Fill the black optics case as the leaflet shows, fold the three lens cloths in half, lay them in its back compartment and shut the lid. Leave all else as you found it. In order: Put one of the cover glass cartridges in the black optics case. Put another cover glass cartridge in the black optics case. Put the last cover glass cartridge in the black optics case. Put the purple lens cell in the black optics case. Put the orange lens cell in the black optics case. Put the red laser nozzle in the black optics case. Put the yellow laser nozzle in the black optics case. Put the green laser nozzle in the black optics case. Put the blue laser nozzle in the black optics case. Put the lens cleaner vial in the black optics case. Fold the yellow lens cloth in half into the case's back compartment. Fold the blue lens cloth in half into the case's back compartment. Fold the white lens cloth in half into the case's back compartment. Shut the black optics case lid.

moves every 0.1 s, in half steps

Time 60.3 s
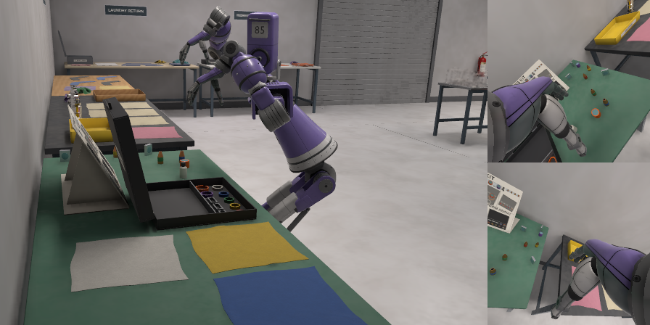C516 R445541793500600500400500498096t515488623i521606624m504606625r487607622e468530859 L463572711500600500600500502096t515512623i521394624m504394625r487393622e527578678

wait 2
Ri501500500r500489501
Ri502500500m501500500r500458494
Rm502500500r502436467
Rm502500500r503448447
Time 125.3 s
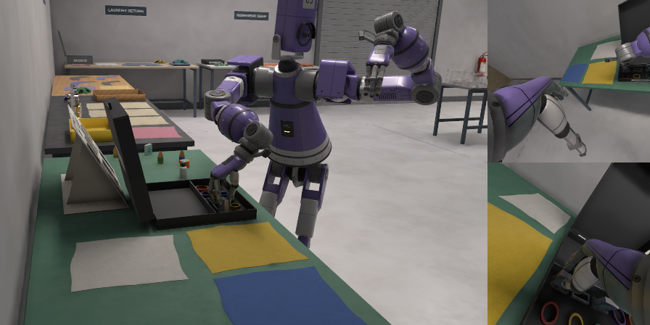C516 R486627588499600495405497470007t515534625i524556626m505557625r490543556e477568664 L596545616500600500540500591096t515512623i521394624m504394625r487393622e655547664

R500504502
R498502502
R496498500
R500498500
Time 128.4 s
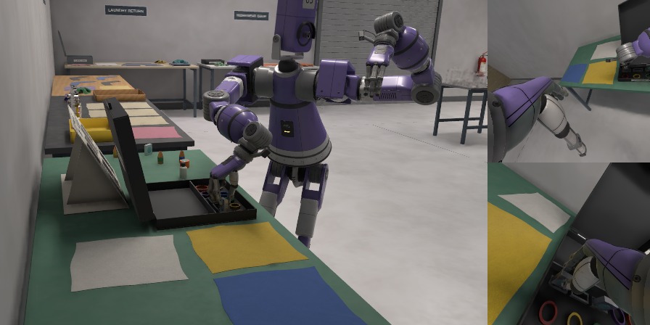C516 R486628589499600495405497470007t514534625i525555626m505557625r490543556e475569665 L596545616500600500540500591096t515512623i521394624m504394625r487393622e655547664

hold
R502498498
R500496496
R500498496
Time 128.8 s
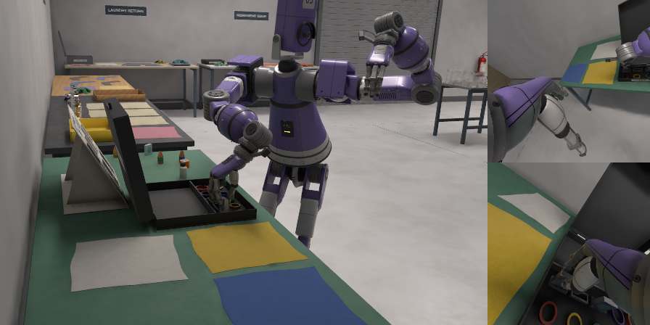C516 R486627588499600495405497470007t514534625i525555626m505557625r490543556e476569665 L596545616500600500540500591096t515512623i521394624m504394625r487393622e655547664

hold
R500504500
Rt504515496
R500504500
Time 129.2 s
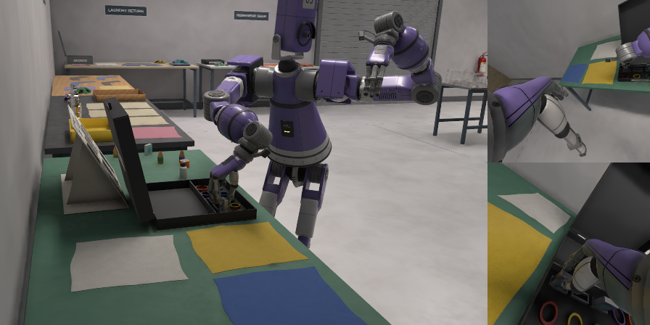C516 R486628588499600495405497470007t515533625i525554626m505557625r490543556e476569665 L596545616500600500540500591096t515512623i521394624m504394625r487393622e655547664

hold
R500502502
hold
R500500498
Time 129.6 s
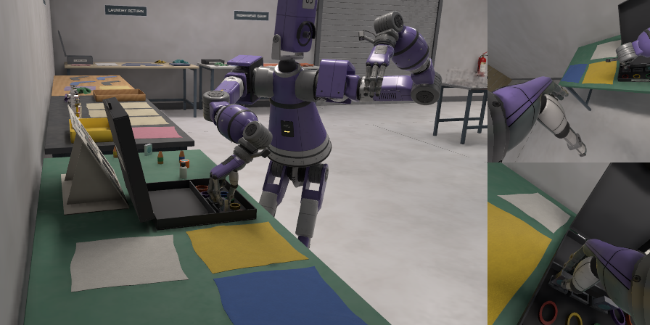C516 R486628588499600495405497470007t515533625i525554626m505557625r490543556e476569665 L596545616500600500540500591096t515512623i521394624m504394625r487393622e655547664

R498498498
R498498500
R496496504
hold
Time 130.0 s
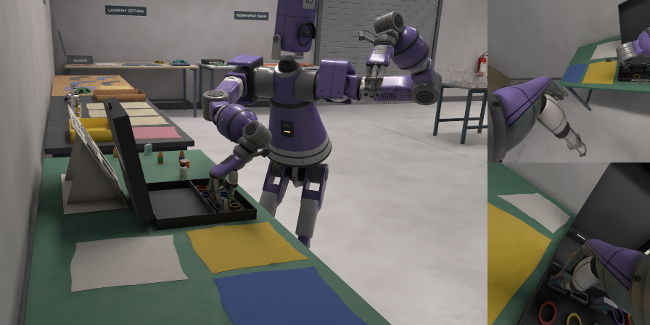C516 R486627589499600495405497470007t515533625i525555626m505556625r490543556e475569665 L596545616500600500540500591096t515512623i521394624m504394625r487393622e655547664

R498500502
hold
R500504500
hold
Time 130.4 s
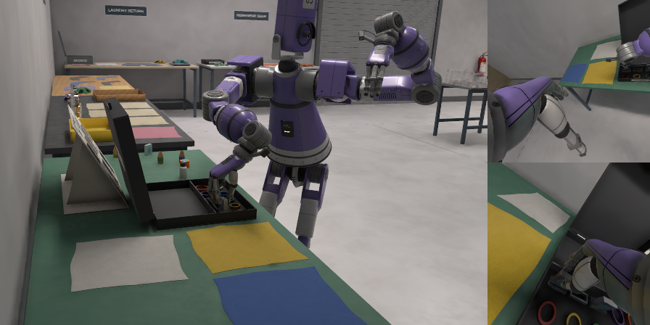C516 R486628589499600495405497470007t515533625i525555626m505556625r490543556e475569665 L596545616500600500540500591096t515512623i521394624m504394625r487393622e655547664

R500504500
hold
R500504500
hold
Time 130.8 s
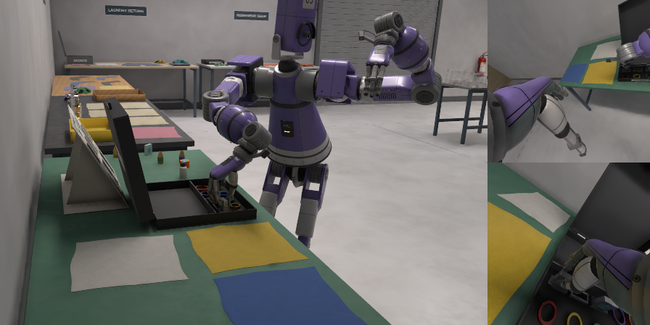C516 R486628589499600495405497470007t515533625i525555626m505556625r490543556e475569665 L596545616500600500540500591096t515512623i521394624m504394625r487393622e655547664

R498502500
R498502500
R500504500
hold
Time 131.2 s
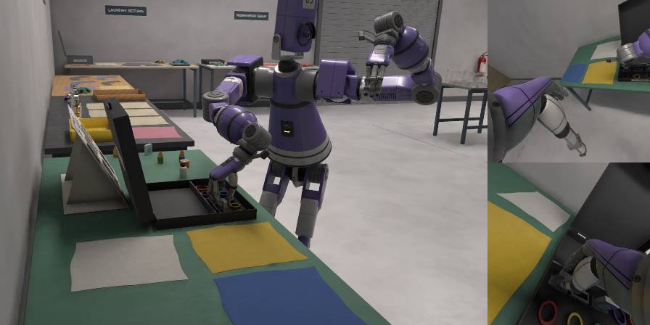C516 R485629589499600495405497470007t515533625i525555626m505556625r490543556e475570665 L596545616500600500540500591096t515512623i521394624m504394625r487393622e655547664

R500502500t502516495i497491496
R500502500
R500504500
hold
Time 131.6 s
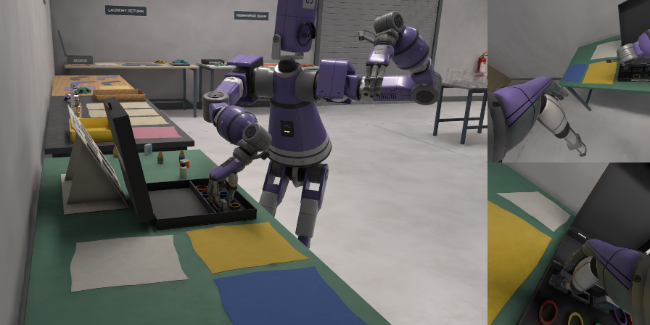C516 R485629589499600495405497470007t515533625i524555626m505556625r490543556e475570665 L596545616500600500540500591096t515512623i521394624m504394625r487393622e655547664

R500504500
hold
R498504500
R498504500500500498500
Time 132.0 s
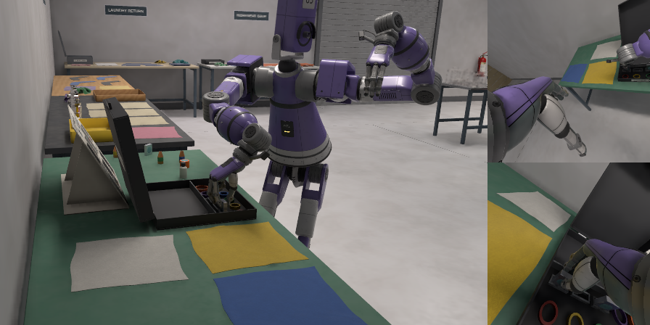C516 R485629589499600495405497470007t515533625i524555626m505556625r490543556e475570665 L596545616500600500540500591096t515512623i521394624m504394625r487393622e655547664

R500504500
hold
R500502500502500500500
R500500500500500500500
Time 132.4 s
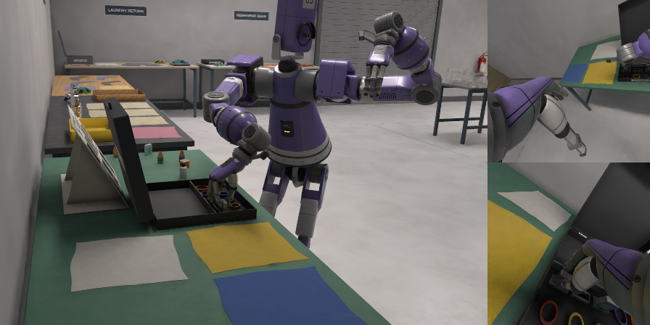C516 R486629589500600496405498470007t515533625i524555626m505556625r490543556e475570665 L596545616500600500540500591096t515512623i521394624m504394625r487393622e655547664

hold
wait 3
Rt501509497i498495498m500497498
Rt500501500i500499500m500499500
Rt500499500i500501500m500501500
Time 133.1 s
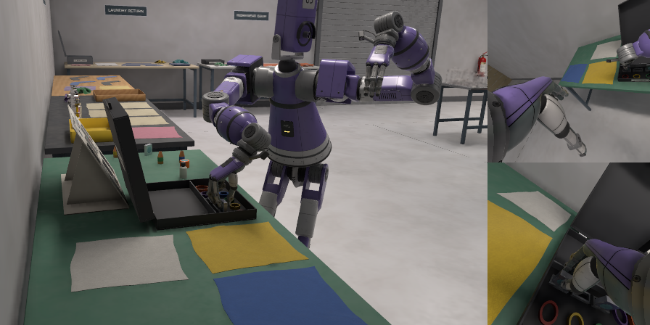C516 R486629589500600495405498470009t515532625i524556626m505557625r490543556e475570665 L596545616500600500540500591096t515512623i521394624m504394625r487393622e655547664

Rt500498500i500501500m500502500
Rt500498500i500502500m500502500
Rt500498500i500503500m500503500
Rt500494499i500510499m500508500r500499503
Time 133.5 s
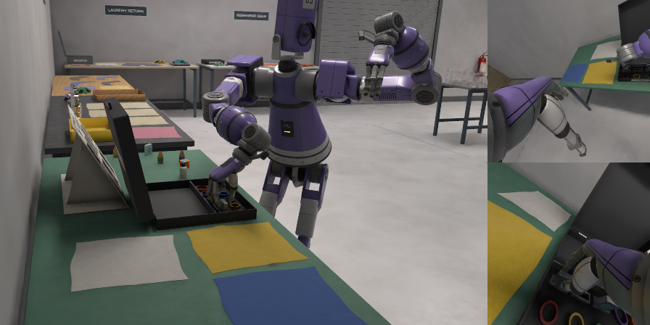C516 R486629589500600495405498470014t515530625i524559626m505560625r490543556e475570665 L596545616500600500540500591096t515512623i521394624m504394625r487393622e655547664

Rm500508500r500499505
Rt500497499m501506500r500499505
Rt500499500r500499505
Rr500499505
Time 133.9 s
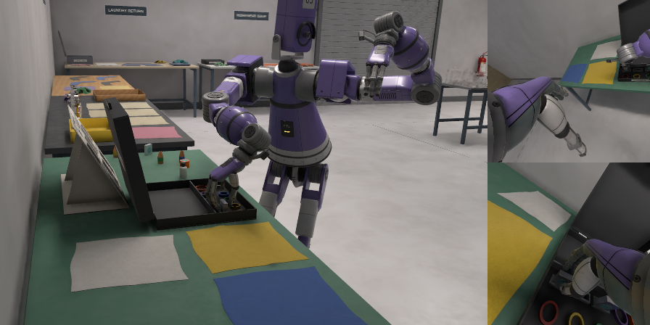C516 R486629589500600495405498470026t515526624i524567625m506567625r490542562e475570665 L596545616500600500540500591096t515512623i521394624m504394625r487393622e655547664

R502500500r500499504
Ri499500500r500499503
hold
R502500502
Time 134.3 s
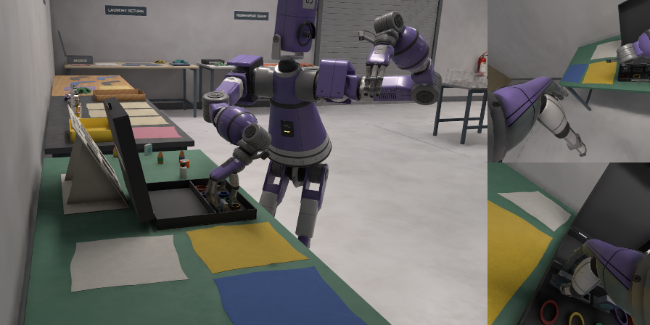C516 R486629589500600495405498470026t515526624i524567625m506567625r490540566e475570665 L596545616500600500540500591096t515512623i521394624m504394625r487393622e655547664

hold
hold
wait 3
R500488500t500495500i500506500m500506500
R500476500t500494500i500507500m500507500
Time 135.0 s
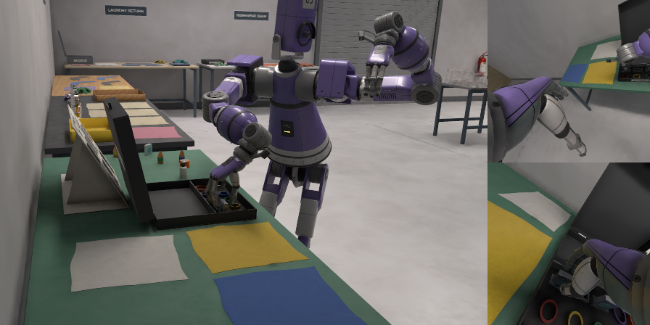C516 R486628589500600495405498470031t515524624i523570625m506570625r490540566e475570665 L596545616500600500540500591096t515512623i521394624m504394625r487393622e655547664

R500458500
R498448502
R494444508
R487448520
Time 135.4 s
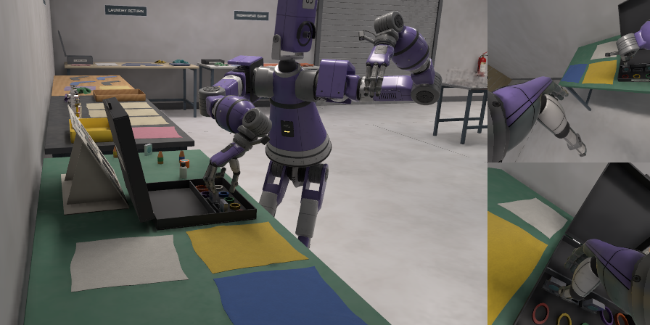C516 R485617590500600495405498470039t515520624i523574625m506574625r490540566e472565665 L596545616500600500540500591096t515512623i521394624m504394625r487393622e655547664

R471460539502500500500e443478520
R460478551e431484530
R454492562502498500500
R452494566502498500500
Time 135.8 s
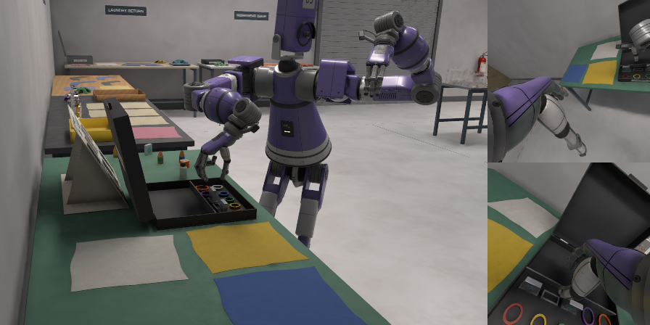C516 R477612602499600495405498469039t515520624i523574625m506574625r490540566e458562671 L596545616500600500540500591096t515512623i521394624m504394625r487393622e655547664

R450498568
R450496566504500500500
R450498566504498500500e438496554
R450498566e442492556
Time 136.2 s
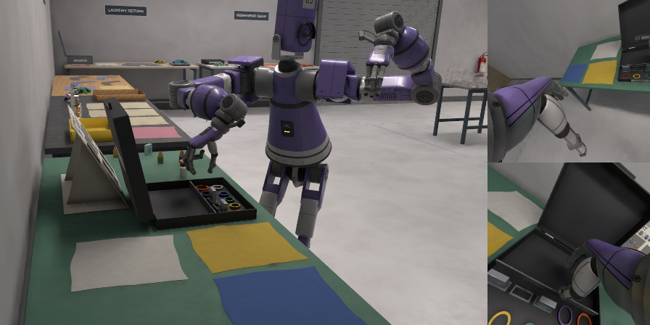C516 R466611616499600496405498468039t515520624i523574625m506574625r490540566e444562682 L596545616500600500540500591096t515512623i521394624m504394625r487393622e655547664

R450498568
R450496566504500498500
R450498568
R450498566504498500500
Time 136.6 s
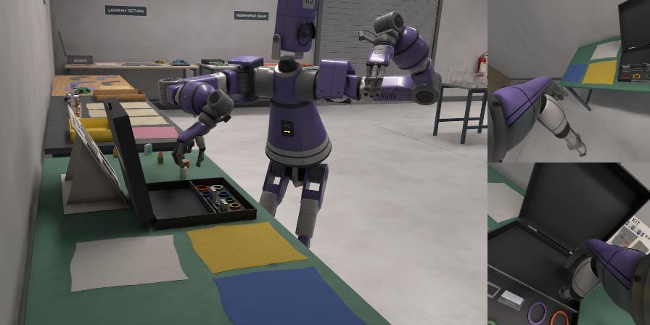C516 R455611630500600498406499467039t515520624i523574625m506574625r490540566e432561696 L596545616500600500540500591096t515512623i521394624m504394625r487393622e655547664

R450496566e459490572
R450494566e463486575
R450496568502500500500
R450496568
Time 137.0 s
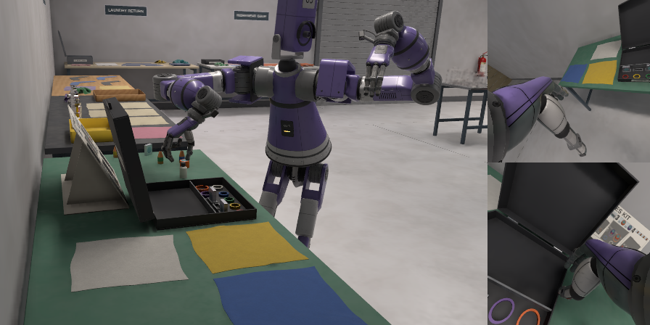C516 R445610645500600499406499466039t515520624i523574625m506574625r490540566e424559712 L596545616500600500540500591096t515512623i521394624m504394625r487393622e655547664

R450498566
R452498566502502500500
R450500568502506500500
R452500568502508500500
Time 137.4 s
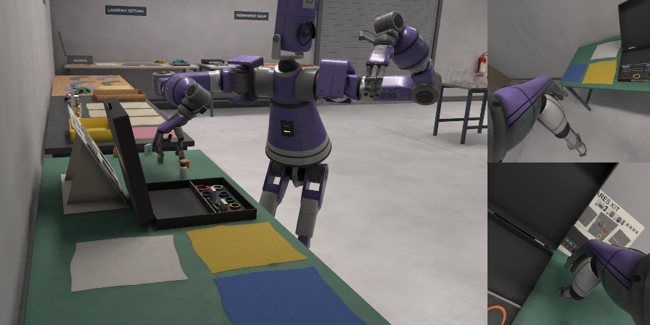C516 R434610659500600499405500469039t515520624i523574625m506574625r490540566e420559730 L596545616500600500540500591096t515512623i521394624m504394625r487393622e655547664

R450502568502512500500
R452502568502514500500
R452502570500514500500
R452502570500514500500
